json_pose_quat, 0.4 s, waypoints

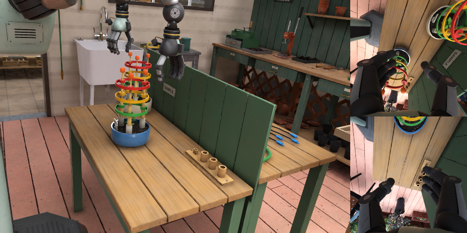R 519 -197 1083, 0 0 -100, 93 38 0, 62, tips 0 -41 145, 23 39 147, 0 39 147, -23 39 147. L 472 192 1113, 0 0 -100, 95 32 0, 55, tips 0 37 145, 23 -35 147, 0 -36 146, -23 -35 146. Base. Camera -14 -1138 1363, 49 79 -38, 87 -49 10
{"right": {"position": [0.519, -0.197, 1.083], "rotation": [0.000, -0.557, -0.830, 0.000], "gripper": 0.062, "thumb": [0.000, -0.041, 0.145], "index": [0.023, 0.039, 0.147], "middle": [0.000, 0.039, 0.147], "ring": [-0.023, 0.039, 0.147]}, "left": {"position": [0.472, 0.192, 1.113], "rotation": [0.000, 0.585, 0.811, -0.001], "gripper": 0.055, "thumb": [0.000, 0.037, 0.145], "index": [0.023, -0.035, 0.147], "middle": [0.000, -0.036, 0.146], "ring": [-0.023, -0.035, 0.146]}, "base": [0.000, 0.000, 0.000]}

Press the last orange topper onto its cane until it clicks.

{"done": true}
